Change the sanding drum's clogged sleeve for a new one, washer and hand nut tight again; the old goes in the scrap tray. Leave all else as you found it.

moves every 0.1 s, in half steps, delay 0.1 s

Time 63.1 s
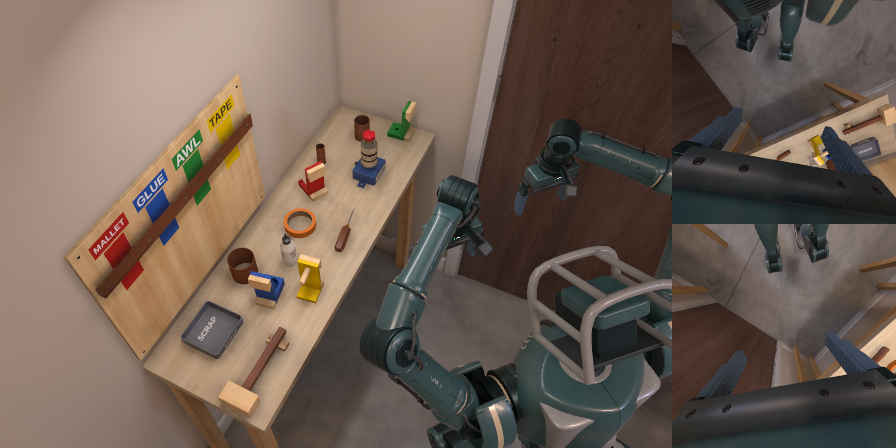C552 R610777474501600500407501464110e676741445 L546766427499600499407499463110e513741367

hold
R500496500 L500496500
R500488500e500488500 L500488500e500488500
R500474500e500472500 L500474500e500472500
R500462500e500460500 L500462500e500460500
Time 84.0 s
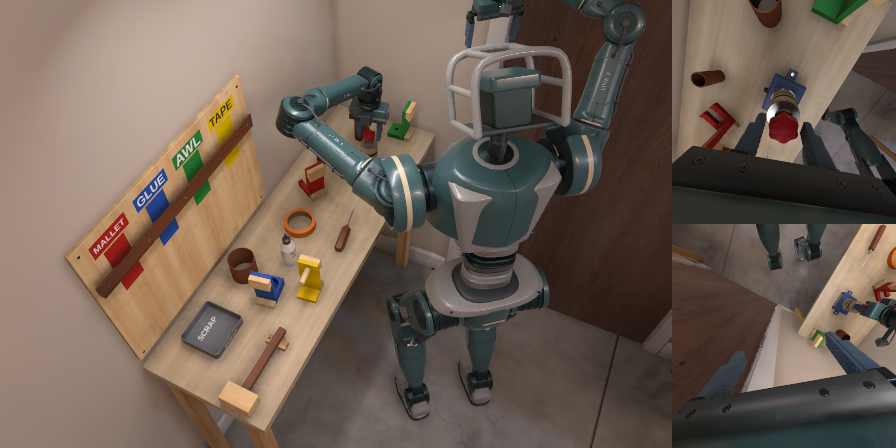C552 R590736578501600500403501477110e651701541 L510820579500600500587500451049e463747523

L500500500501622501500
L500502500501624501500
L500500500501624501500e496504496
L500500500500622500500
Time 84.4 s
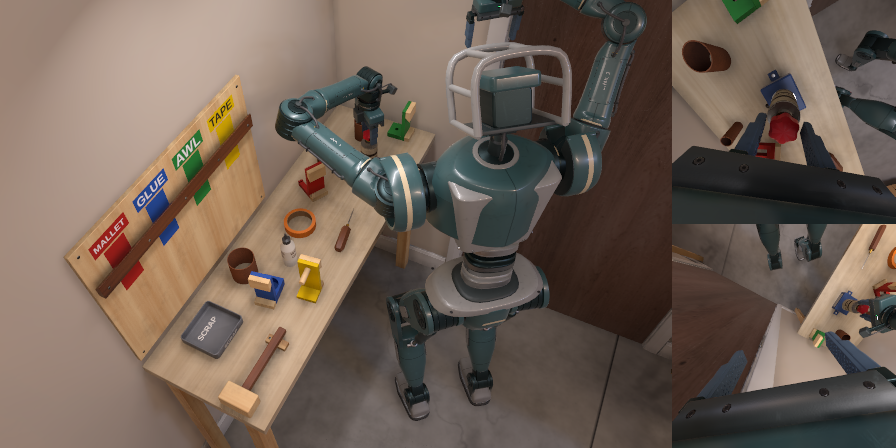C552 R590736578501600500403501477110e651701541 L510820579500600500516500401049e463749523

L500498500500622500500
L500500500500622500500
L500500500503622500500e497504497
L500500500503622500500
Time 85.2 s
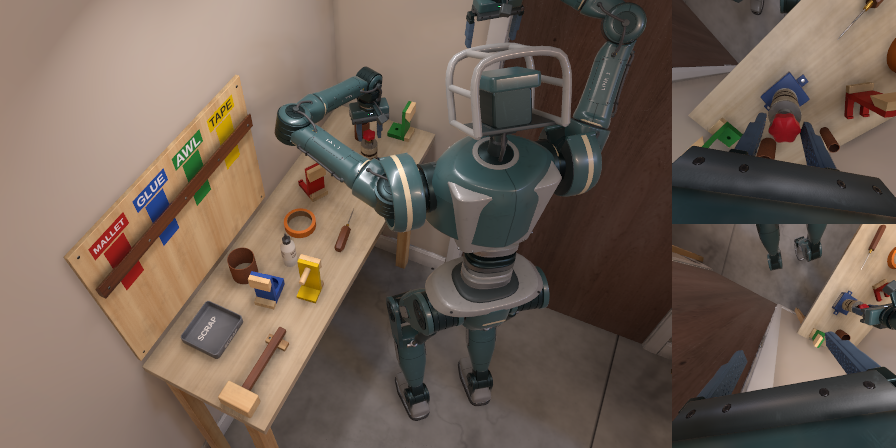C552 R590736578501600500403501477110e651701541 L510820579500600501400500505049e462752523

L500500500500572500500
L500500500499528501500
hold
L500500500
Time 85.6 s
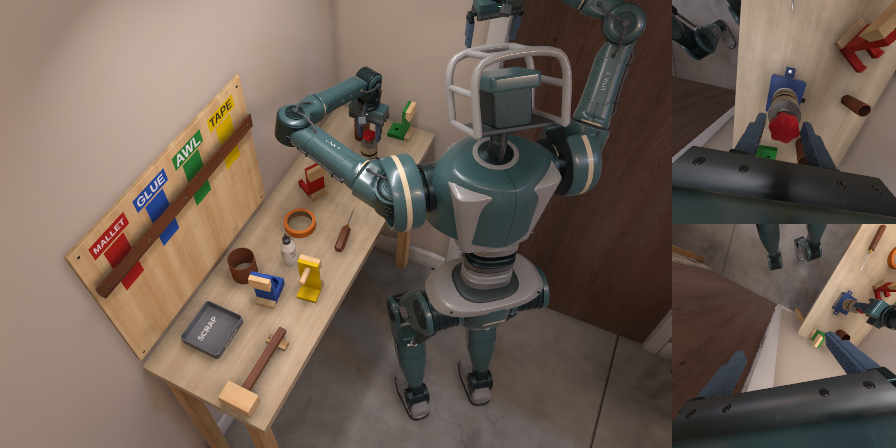C552 R590736578501600500403501477110e651701541 L511820579500600500412500547049e462752523

L500500500500492500479
L500500500500450500500
L500500500499404499500
L500500500499382499500
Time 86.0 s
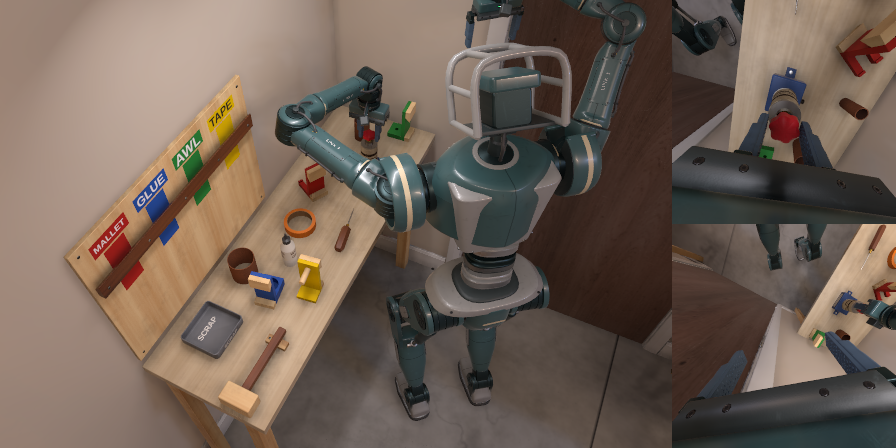C552 R590736578501600500403501477110e651701541 L510820579499600500403499525039e462752523

L500500500499378499500e501488499
L501500499500378497500
L501500499499376499500
L503500500500378497500
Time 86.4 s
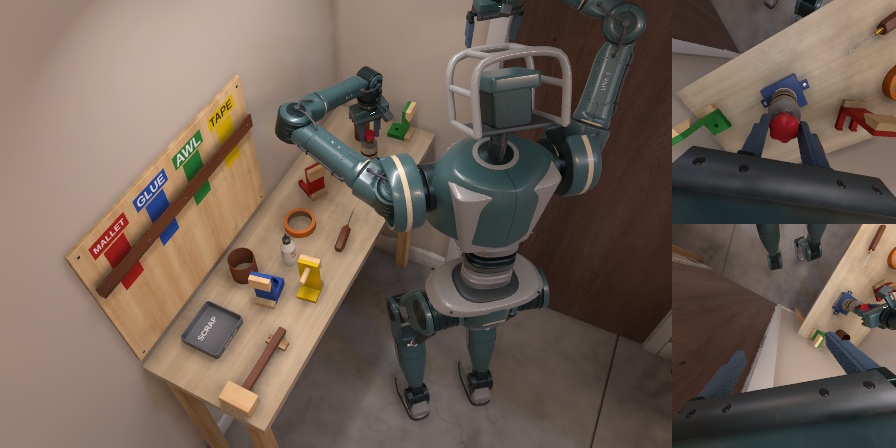C552 R590736578501600500403501477110e651701541 L510820579499600500419499441039e462750523

L503500500500378497500e501490499
L503500500500378497500
L503500500500376497500
L503500500500376497500
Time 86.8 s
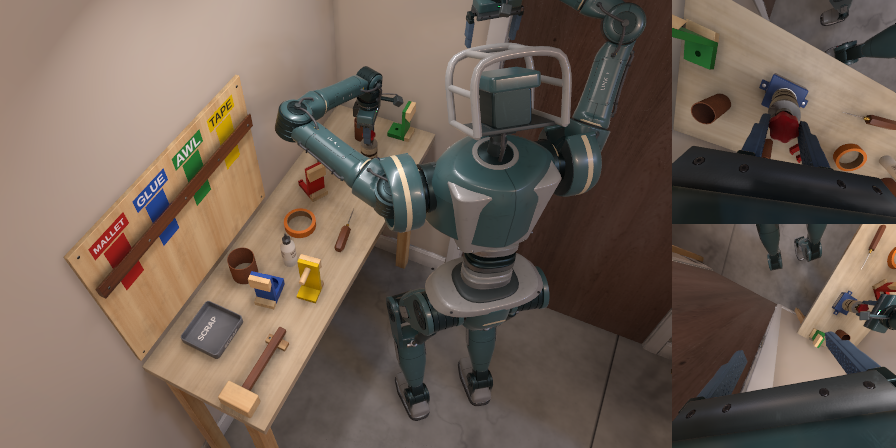C552 R590736578501600500403501477110e651701541 L510820579499600500495500400039e463749523

L503500500500378497500e503488500
L501500501500378497500
L501500501500378497500
L501500501500378497500e506490503
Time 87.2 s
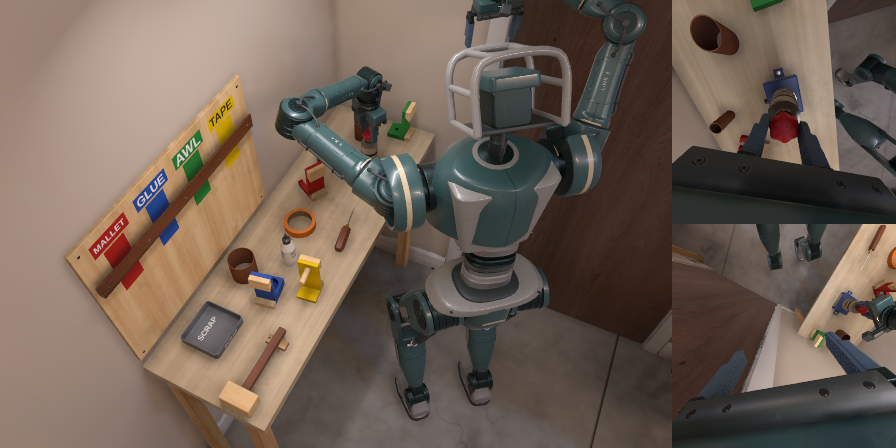C552 R590736578501600500403501477110e651701541 L510820579499600500575501433039e463746523

L501500501500376497500
L501500501500376497500
L501500501498376496500e504490501
L501500501498376496500
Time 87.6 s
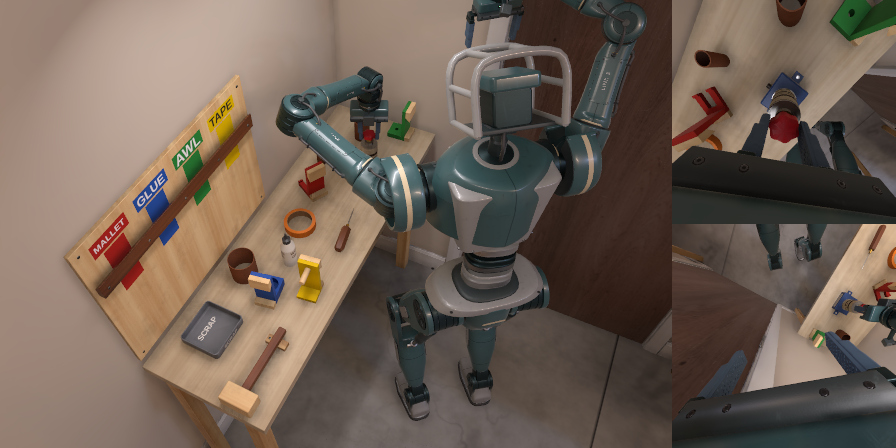C552 R590736578501600500403501477110e651701541 L510820579499600500599501516039e465744523

L501500501500378497500
L501500501500378497500e506486500
L501500501500378497500
L501500501500376497500
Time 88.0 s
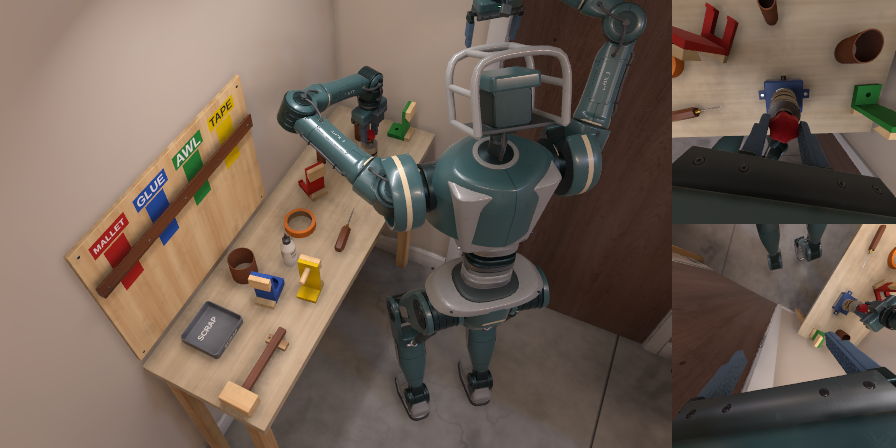C552 R590736578501600500403501477110e651701541 L510820579499600499550501587039e466741523

L501500501501376499500
L501500501501378499500e508482500
L501500501501386499500
L501500501501426499500
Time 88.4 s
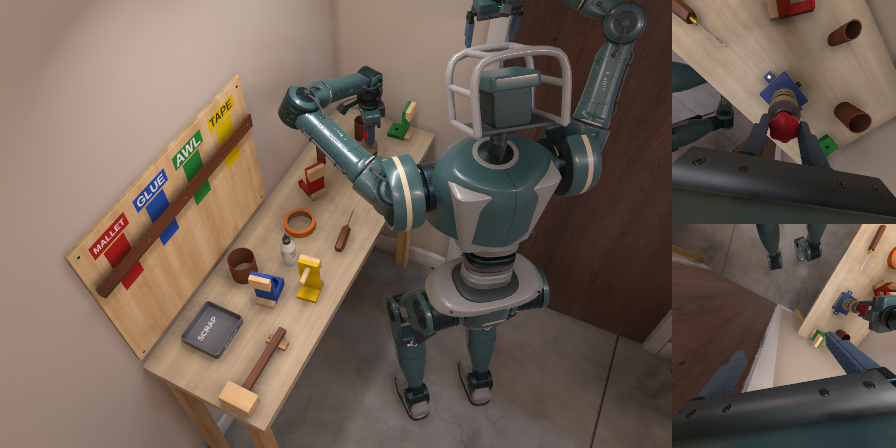C552 R590736578501600500403501477110e651701541 L510820579500600500464500593039e468737524

hold
hold
hold
L501500501501550499510
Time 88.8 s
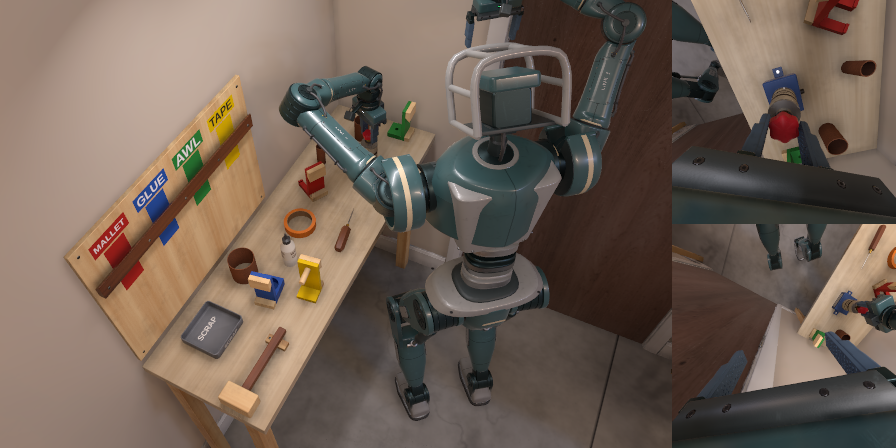C552 R590736578501600500403501477110e651701541 L510819579500600500445500583039e468737523

L501500501501598499500
L500500500503622500500e491514498
L500500500503624500500
L501500501503624500500
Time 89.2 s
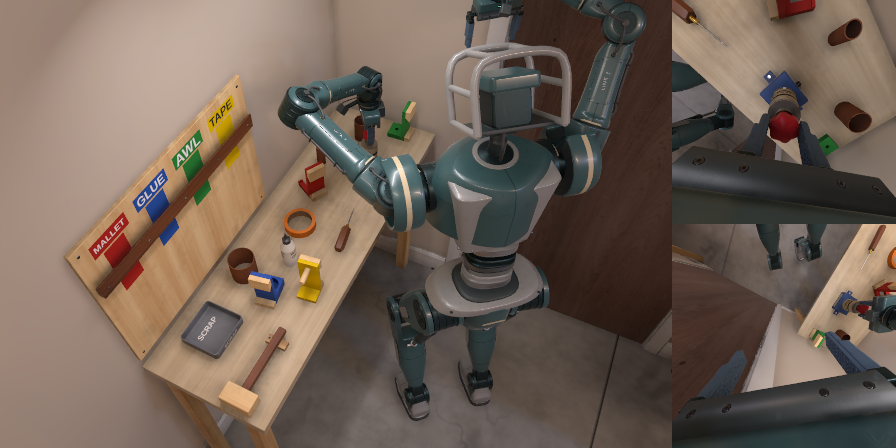C552 R590736578501600500403501477110e651701541 L510819579500600500508500600041e466740523

L500500500501624501500
L499500499501624501500e494514500
L499500501503622500500
L500502500501622501500
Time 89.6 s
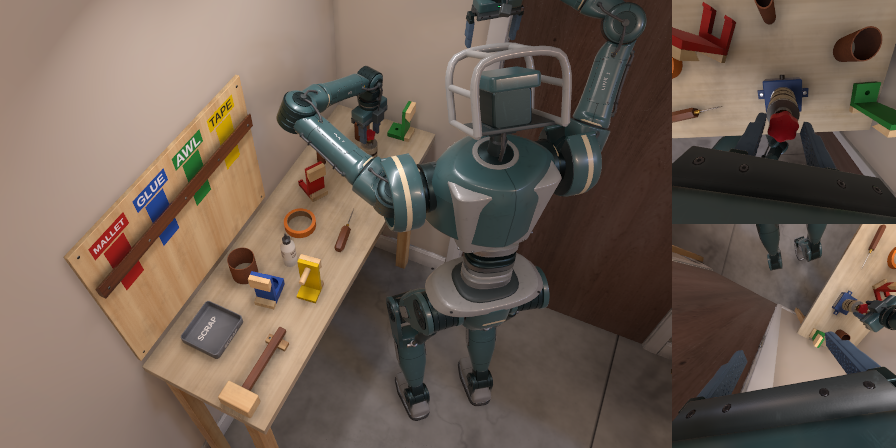C552 R590736578501600500403501477110e651701541 L510819579500600500583500556049e464743523

L500502500501622501500e496510499
L500500500500624500500
L500498500500624500500
L499500499501622501500
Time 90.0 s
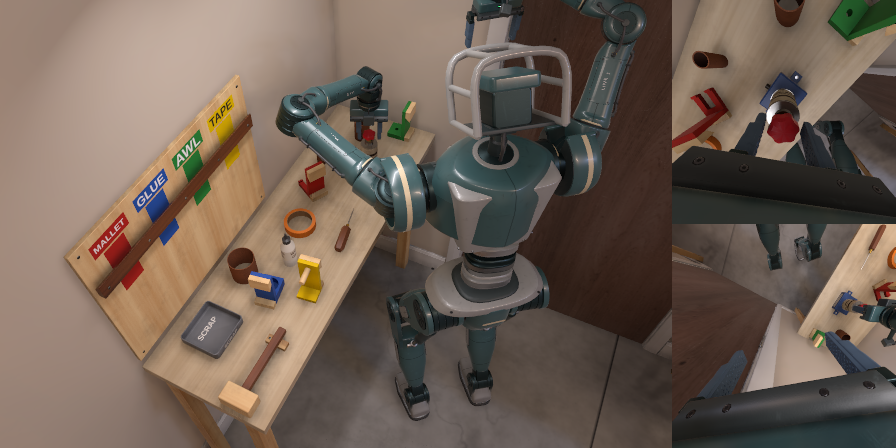C552 R590736578501600500403501477110e651701541 L511819579500600500596500471049e464746523

L499500499503622500500e497508500
L500500500501624501500
L500500500501622501500
L500502500500622500500
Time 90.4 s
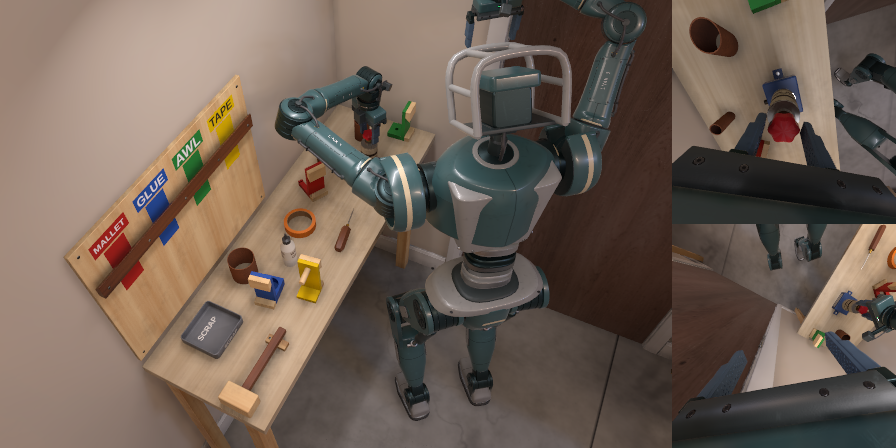C552 R590736578501600500403501477110e651700541 L510819579500600500537500407049e463748523

L500502500500622500500e497504497
L500500500501622501500
L500498500501624501500
L500498500501624501500
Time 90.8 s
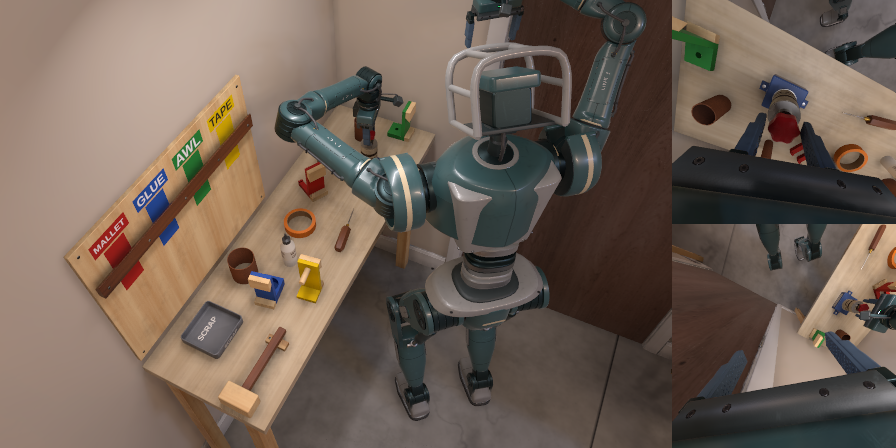C552 R590736578501600500403501477110e651701541 L510820579500600500452500412049e462750523

L500500500500622500500e499508501
L500502500500622500500
L500500500501622501500
L500500500501624501500e499504499
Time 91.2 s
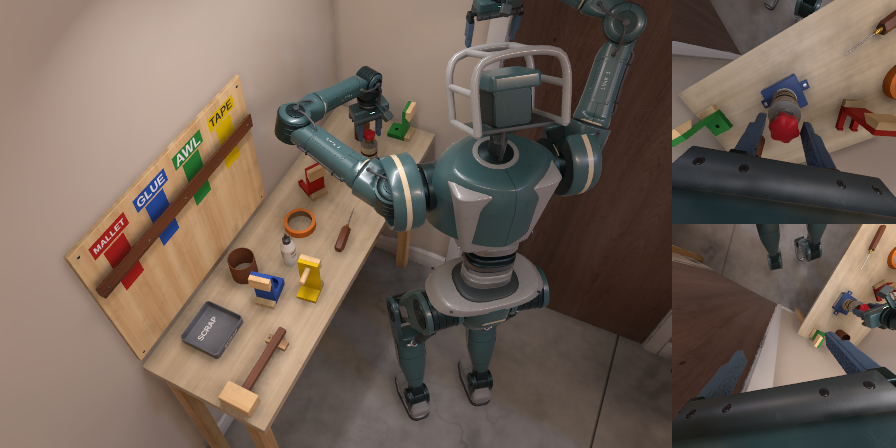C552 R590736578501600500403501477110e651700541 L510820579500600500402500482049e462752523

L500500500501616501500
L500500500500572500500
L500500500500528500500
hold
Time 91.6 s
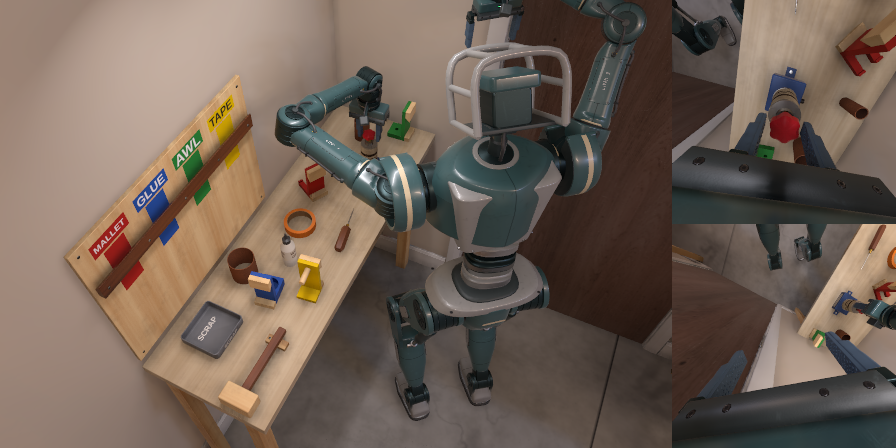C552 R590736578501600500403501477110e651701541 L510820579500600500411500546049e462753523

hold
L500500500500450500479
L500500500499400499500e501490499
L500500500499378499500
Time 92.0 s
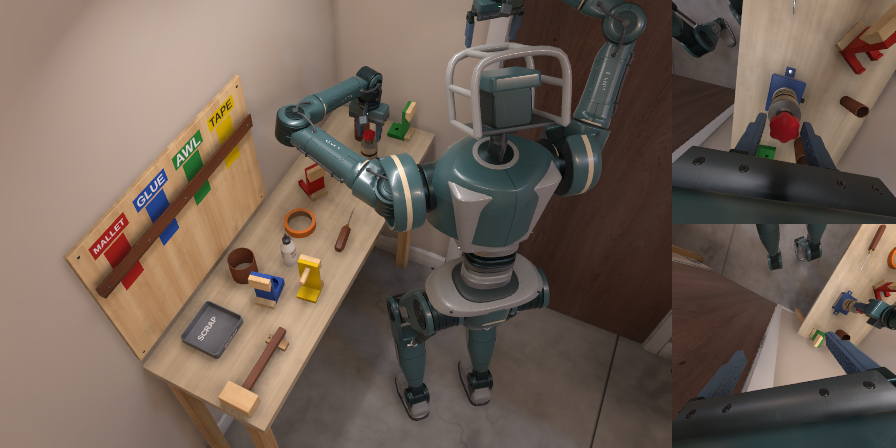C552 R590736578501600500403501477110e651701541 L510820579500600500403500525040e462752523

L500500500499378499500
L500500500499378499500
L501500499499378499500e501488499
L501500499499378499500
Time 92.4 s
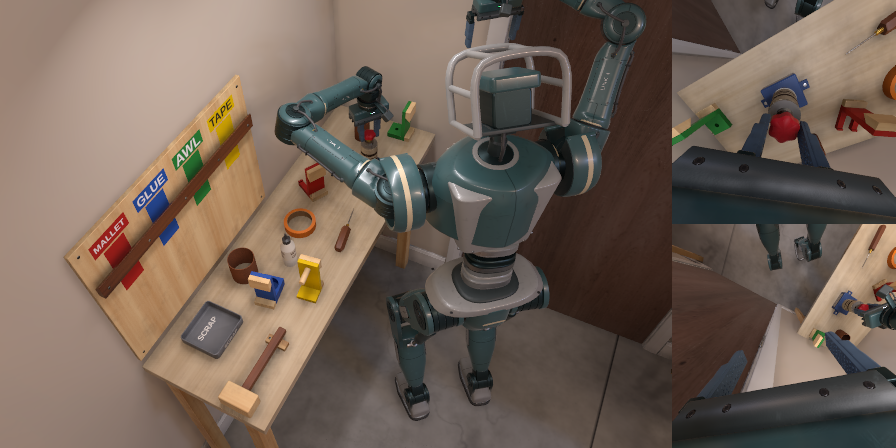C552 R590736578501600500403501477110e651701541 L510819579499600500419500441038e462750523

L503500500499376499500
L503500500498376496500
L503500500498376496500e501490499
L503500500499378499500
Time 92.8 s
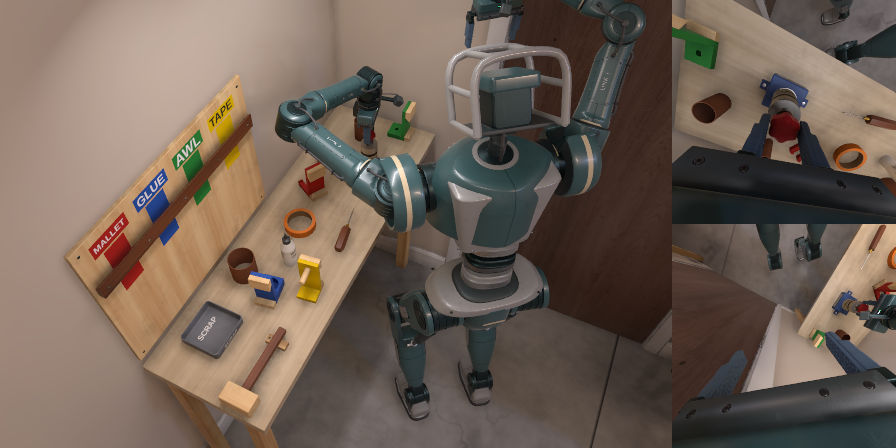C552 R590736578501600500403501477110e651701541 L510819579500600500495500400038e463748523

L501500501499378499500
L501500501499376499500
L501500501499376499500e504488501
L501500501500376497500
